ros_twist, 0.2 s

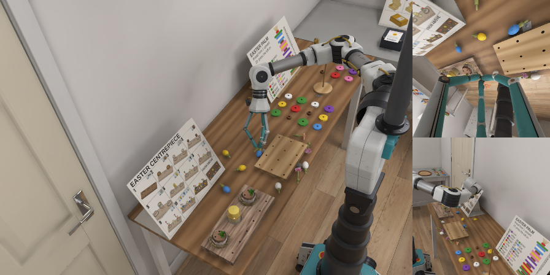R 451 -89 178, -21 45 -87, -82 -56 -9, 4, tips 0 -12 198, 6 4 199, -6 4 199. Base. Camera -103 916 1388, 45 -55 -70, -83 -55 -10

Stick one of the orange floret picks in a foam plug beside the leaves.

twist: {linear: {x: -0.016, y: 0.222, z: 0.001}, angular: {x: -0.22, y: 0.59, z: -0.68}}
gripper: {position: 0.000}
thumb: {thumb_x: 0.000, thumb_y: 0.000, thumb_z: 0.000}
index: {index_x: 0.000, index_y: 0.000, index_z: 0.000}
middle: {middle_x: 0.000, middle_y: 0.000, middle_z: 0.000}
cmd_vel: {linear: {x: 0.000, y: 0.000}, angular: {z: 0.00}}
